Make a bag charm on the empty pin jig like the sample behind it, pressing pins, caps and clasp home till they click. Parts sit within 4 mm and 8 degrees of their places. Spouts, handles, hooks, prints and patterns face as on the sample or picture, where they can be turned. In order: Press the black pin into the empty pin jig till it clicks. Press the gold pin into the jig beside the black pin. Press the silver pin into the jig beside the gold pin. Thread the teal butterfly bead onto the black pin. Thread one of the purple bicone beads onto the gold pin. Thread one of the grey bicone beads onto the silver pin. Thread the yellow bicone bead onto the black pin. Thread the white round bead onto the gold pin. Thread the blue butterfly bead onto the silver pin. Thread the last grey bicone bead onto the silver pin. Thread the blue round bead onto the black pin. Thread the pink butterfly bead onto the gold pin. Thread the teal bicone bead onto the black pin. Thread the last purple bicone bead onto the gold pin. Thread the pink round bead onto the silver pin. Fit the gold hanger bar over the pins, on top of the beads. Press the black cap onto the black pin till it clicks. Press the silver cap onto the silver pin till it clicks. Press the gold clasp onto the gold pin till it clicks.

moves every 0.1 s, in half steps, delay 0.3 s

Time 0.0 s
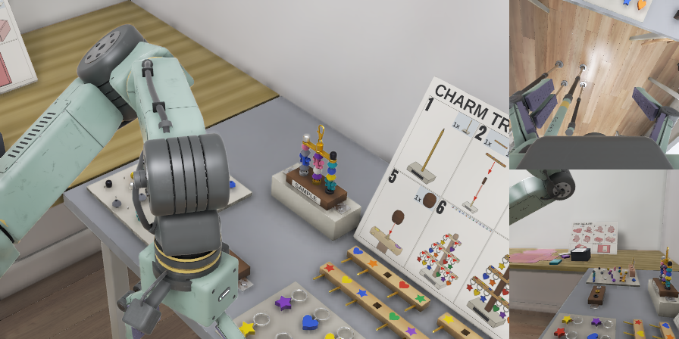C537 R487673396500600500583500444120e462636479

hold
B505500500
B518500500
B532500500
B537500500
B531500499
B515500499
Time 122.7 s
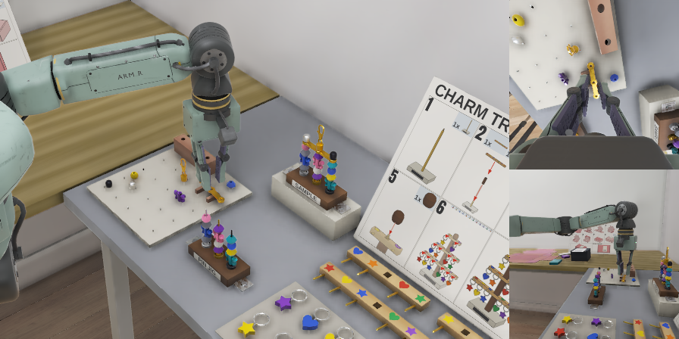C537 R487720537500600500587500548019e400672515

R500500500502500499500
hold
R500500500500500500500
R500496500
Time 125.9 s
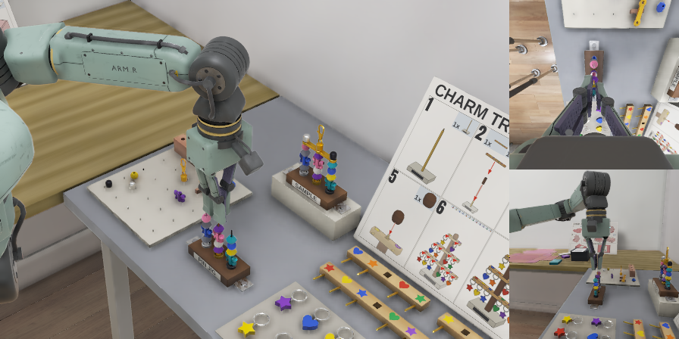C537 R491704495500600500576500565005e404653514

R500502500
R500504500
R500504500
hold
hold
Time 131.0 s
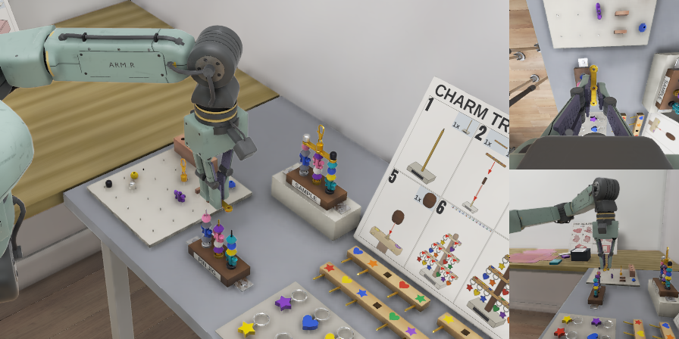C537 R491704502500600501578499563011e402655514

R501514493
hold
hold
hold
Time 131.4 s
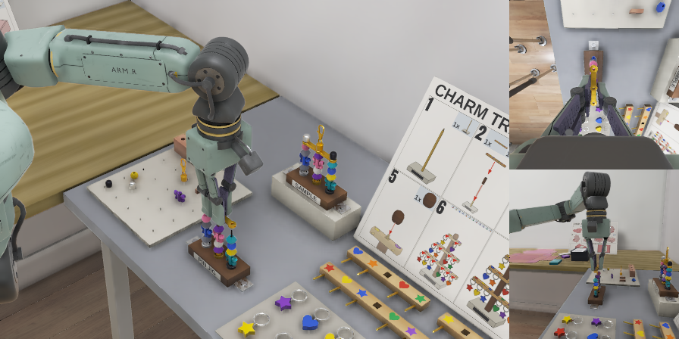C537 R491705495500600500576500565011e404655515

R501504502
R501506502
R500510500e502496499
R500512500
R500510500
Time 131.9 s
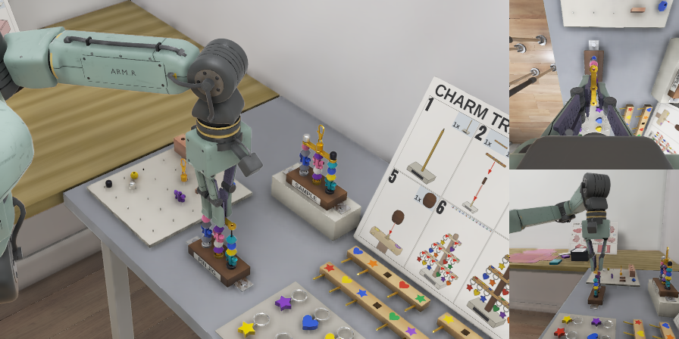C537 R491705495500600500576500565011e404656515

R500510500
R500510500
R500508500501500502510
R500504500501500502506
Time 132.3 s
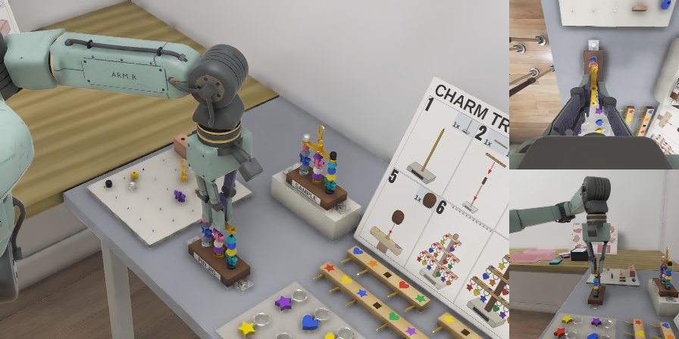C537 R491708495500600500576500565011e403656515

hold
hold
hold
hold
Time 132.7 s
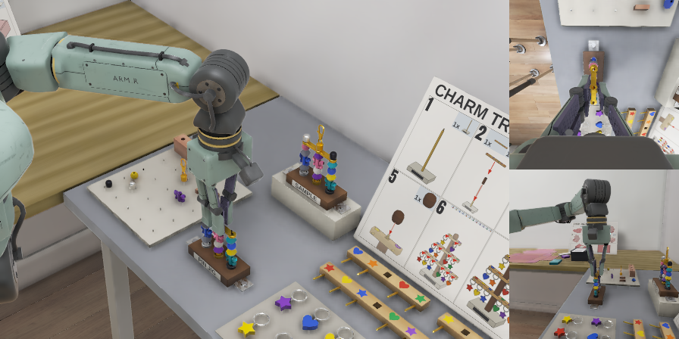C537 R492709495500600500576500565017e404656515

R498484501499502498500
R492468507499504498500
R471472526500506500500
R450488546501506502500
R434508562500506500500e426516482
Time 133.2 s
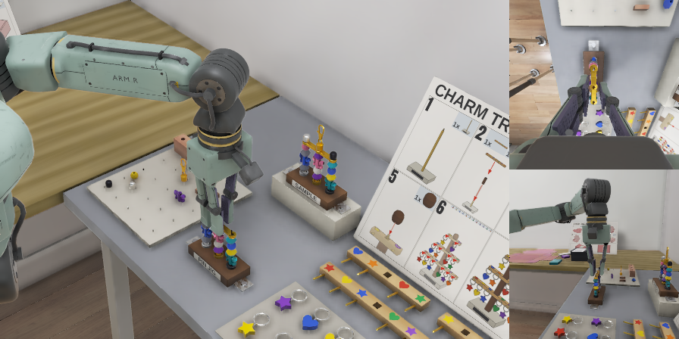C537 R491707495500600500577500564017e403655514

R427524566500506500500e421524478
R425532570500506500500e423528474
R425534570500506500500e430528473
R425534570501506502500
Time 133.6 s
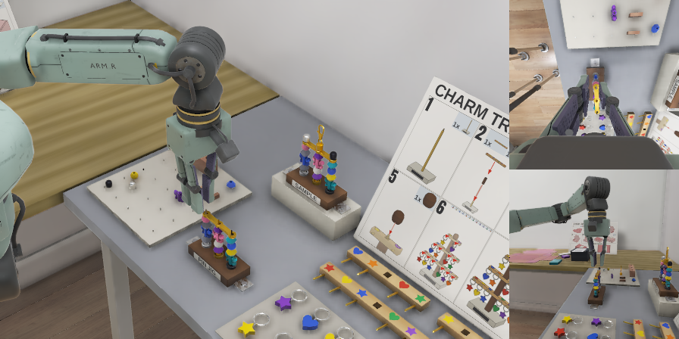C537 R479706506500600500580500561017e388659511

R423534571501506502500
R425534567501506502500
R425534567501506502500e454518471
R430530567501506502500e460512474
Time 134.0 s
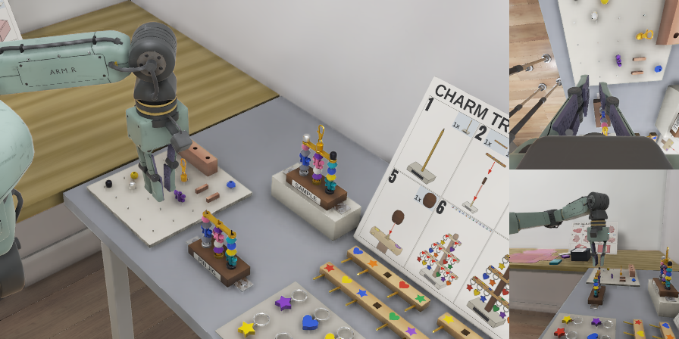C537 R463713522500600500582500557017e373665504

R435528560500506500500e469514478
R451520544502506499500e480510484
R470514528
R487506514
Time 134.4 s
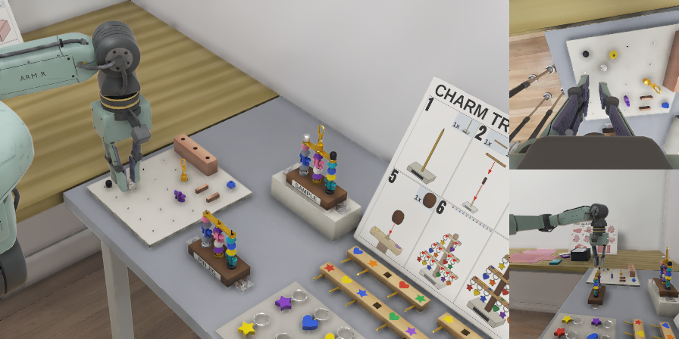C537 R447720537500600499585500553017e364669498

R497500504501500502500
hold
hold
hold
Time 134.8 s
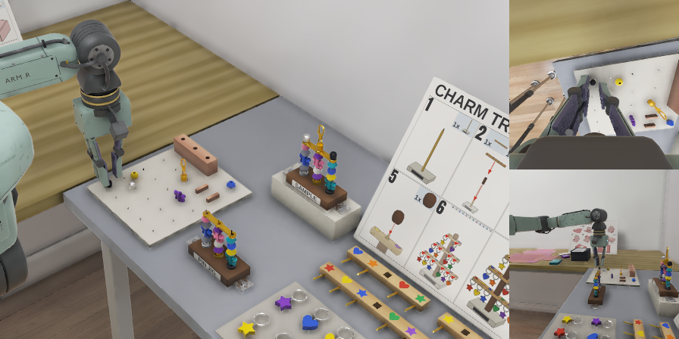C537 R441723542501600500586500551017e363670497

hold
R499514498
R497526499
R497524499
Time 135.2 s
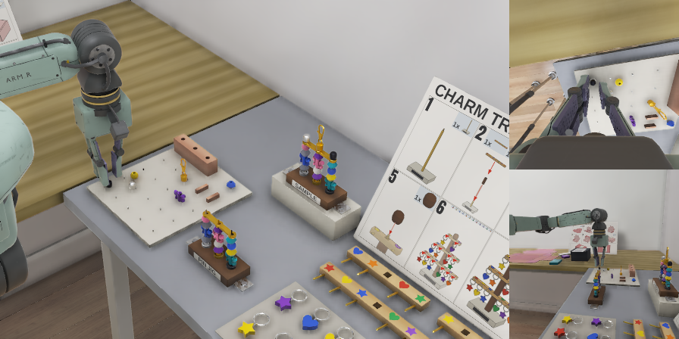C537 R441723542500600500586500551017e363670497

R498516501
hold
R500502500
R500500500500500500483
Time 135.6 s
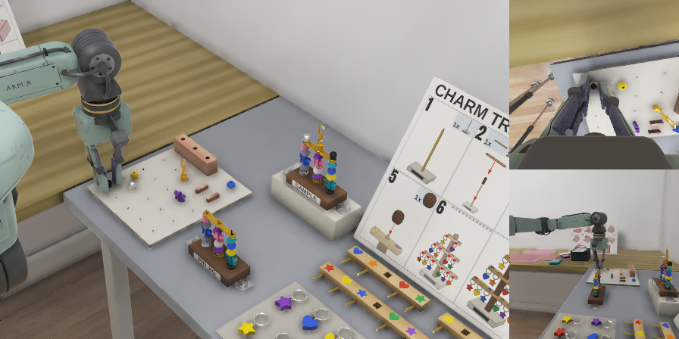C537 R440727542500600500586500551017e362673497

hold
hold
hold
hold
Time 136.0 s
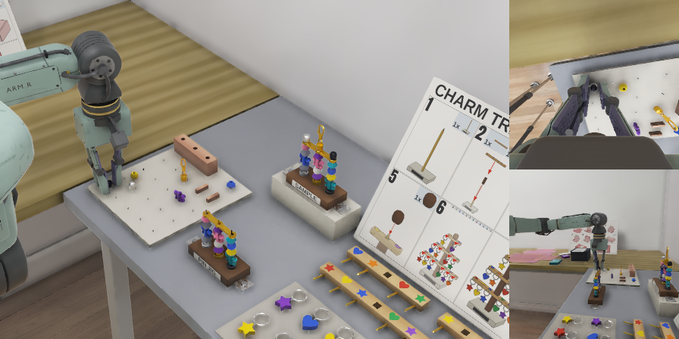C537 R440728542500600500586500551013e362673497

hold
R502496499
R504486495
R512472489500498500500
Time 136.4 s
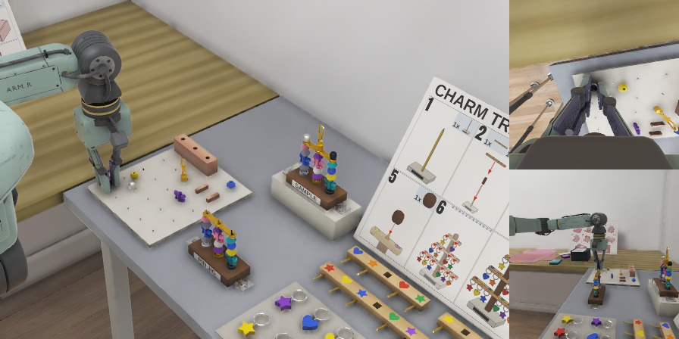C537 R440728542500600500586500551009e362673497

R532464468500496500500e510478510
R554462449500494500500e520474516
R568464437500494500500e533476525
R572468432498494501500e538482527
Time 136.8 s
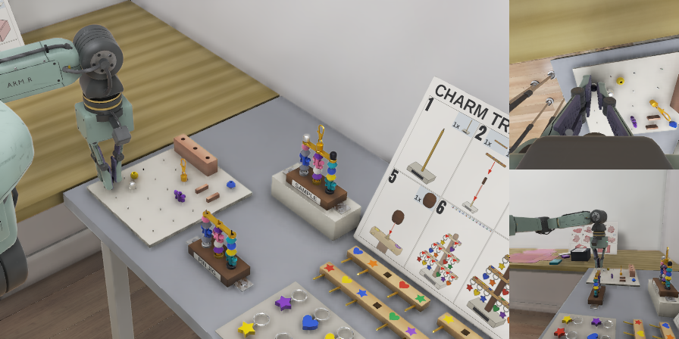C537 R444722538500600500585500552009e363670498

R574466431499494498500e547478531
R575468430497494499500e552478531
R575466433
R572470432500496500500
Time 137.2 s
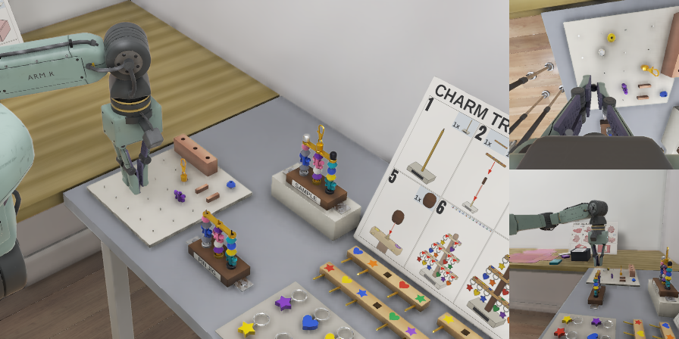C537 R459715524500600501583500556009e372665504

R572470432500494500500
R572468432499494498500
R575468433499494498500e579468522
R573470434499494498500e581464517
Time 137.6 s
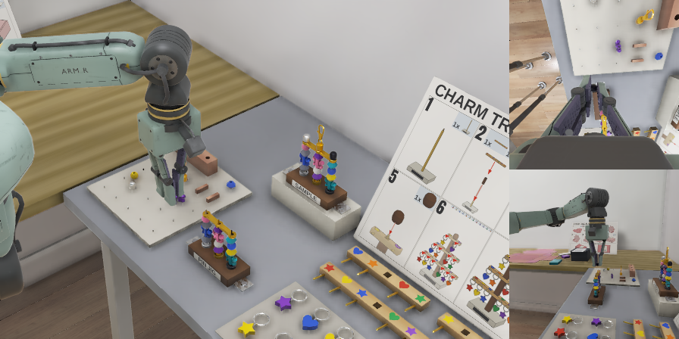C537 R475708509499600501580500559009e387660510

R569482436499494498500e579472513
R558496444499494498500
R538510465
R517520486500498500500
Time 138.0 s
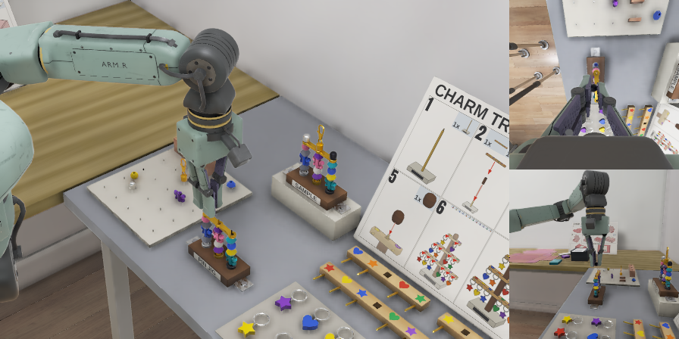C537 R491702494500600501578500563009e404653514

R504516495
hold
hold
hold
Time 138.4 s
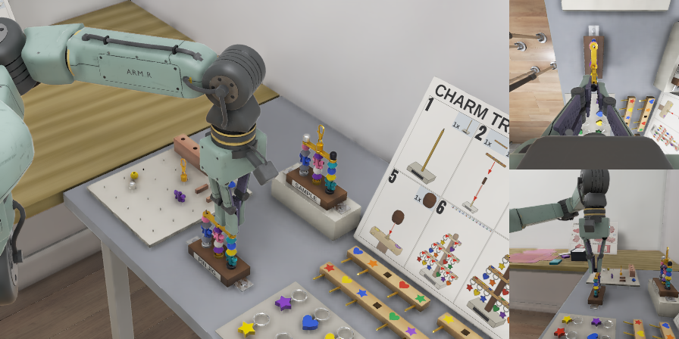C537 R497704489500600500576500565009e411653515

R499504503
R499506503
R501510502
R500514500
R500516500
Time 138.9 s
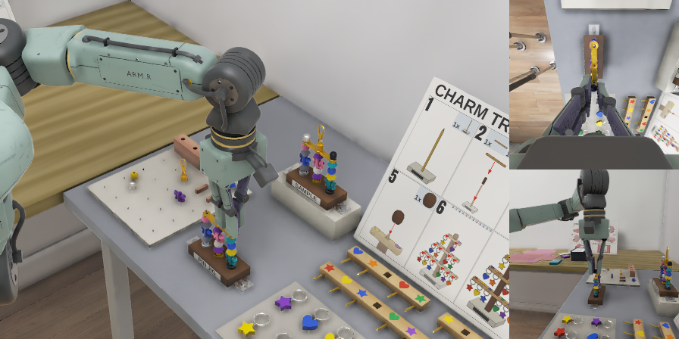C537 R497705489500600500576500565009e411653515

R500514500
R500516500
R500522500
hold
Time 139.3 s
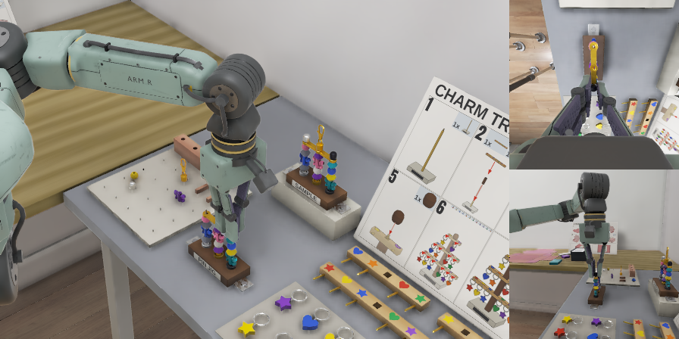C537 R497707489500600500576500565009e411655515

R500520500498500501500
hold
hold
R500510500
R500500500
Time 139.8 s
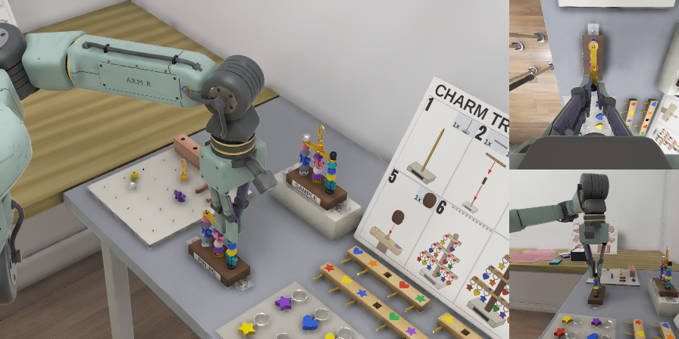C537 R497708489500600500576500565009e411655516

R500498500
hold
hold
R500498500500500500510
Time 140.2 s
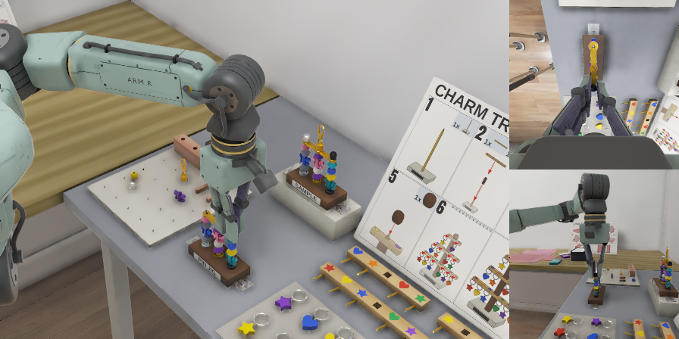C537 R497708489500600500576500565009e411655515

R500498500500500500506
hold
hold
hold
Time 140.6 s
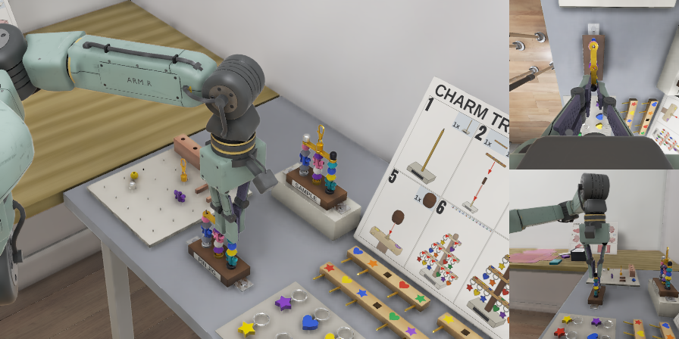C537 R497707489500600500576500565014e410655515

R500488500
R498472501
R489458513500498500500e485476494
R476454527500496500500
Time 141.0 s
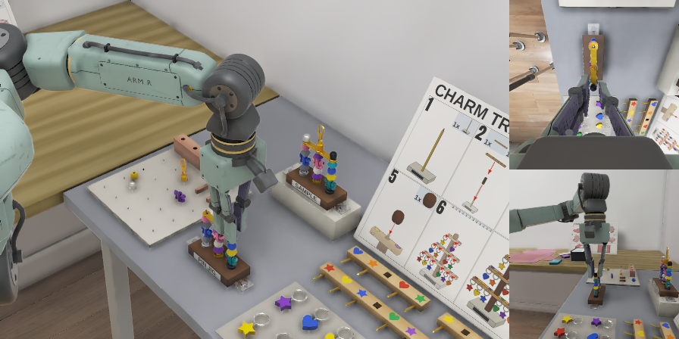C537 R497706489500600500576500565015e411655515

R459474546500496500500
R445506561500494500500
R438530569500494500500
R439538571500494500500e429526485
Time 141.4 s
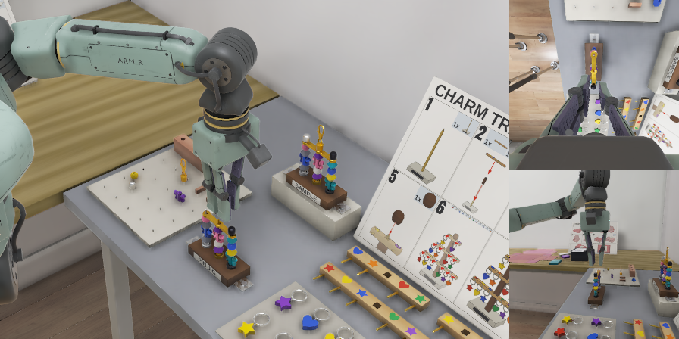C537 R491698495500600500575500566015e404651514

R437540572500494500500
R436540570501494502500
R438540569501492502500
R439540571501492502500e449522478
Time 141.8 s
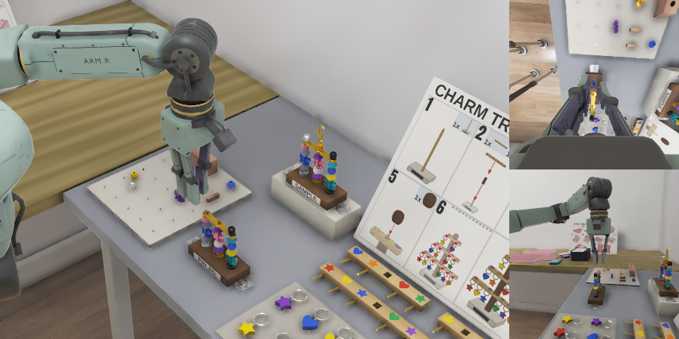C537 R478706511501600500572500570015e388658511

R437540572500494500500e453520478
R438538569500494500500e459522480
R442536565503494501500e464520481
R447534560503494501500e472516483
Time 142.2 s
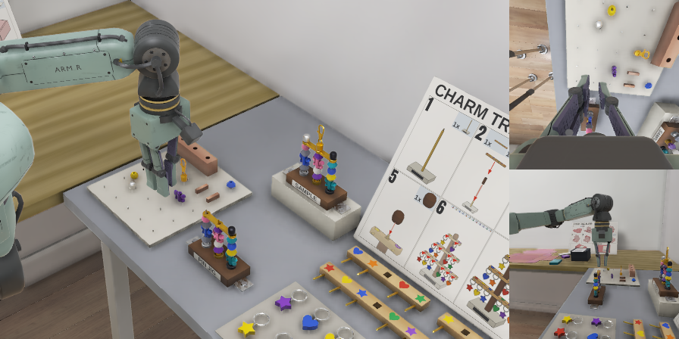C537 R464715526500600499568500573015e376664506

R459526546501494502500
R474516531
R487508514502498499500
hold
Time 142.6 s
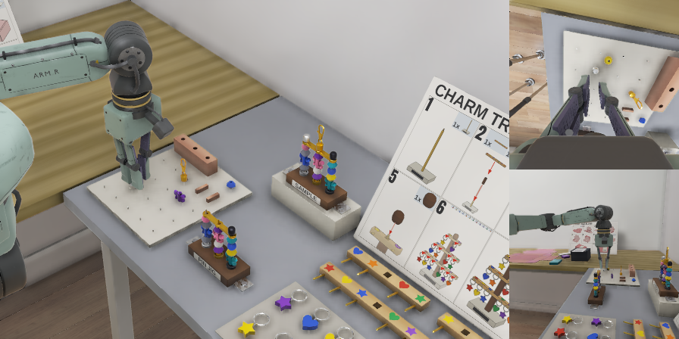C537 R452722539500600499564501577015e370668503

hold
hold
R503512501501496502500
R503524501501492502500
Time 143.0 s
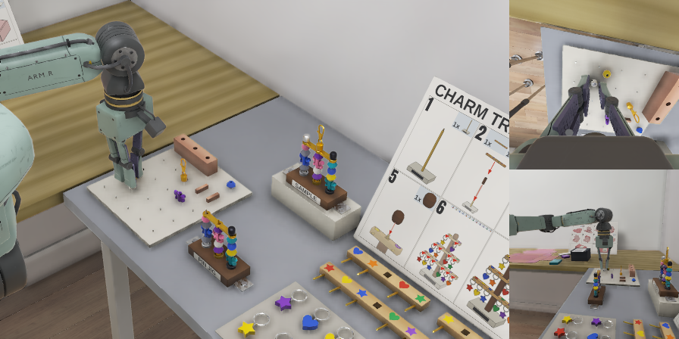C537 R451723541501600500564500577015e369669502

R500524500
R500514500
R500506500
hold
